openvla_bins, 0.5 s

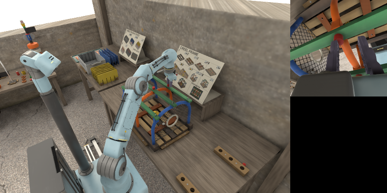R 162 -97 1198, 6 80 60, 32 55 -77, 32. Base. Camera 950, -8 -80 -60

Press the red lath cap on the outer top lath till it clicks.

130 140 134 128 128 127 112 128 128 128
